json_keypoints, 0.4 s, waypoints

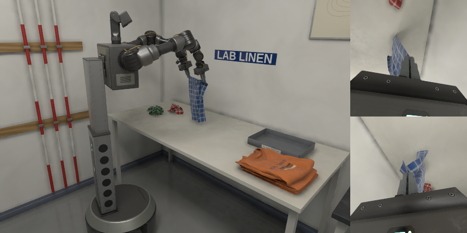R 705 -80 393, 34 7 -94, -94 0 -34, 2. L 706 155 393, 34 -7 -94, 94 0 34, 2. Base. Camera -388 -1642 736, 45 83 -32, 88 -47 1
{"right": {"points": [663.7, -87.9, 505.5, 715.3, -79.7, 396.9, 694.3, -79.7, 389.2]}, "left": {"points": [665.2, 163.0, 505.9, 716.5, 154.5, 397.2, 696.0, 154.5, 389.7]}, "base": [0.0, 0.0, 0.000]}

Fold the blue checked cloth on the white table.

{"right": {"points": [615.3, -86.5, 440.6, 664.8, -77.6, 331.2, 645.9, -77.6, 324.5]}, "left": {"points": [615.2, 162.4, 440.5, 665.5, 153.9, 331.5, 646.6, 153.9, 324.6]}}
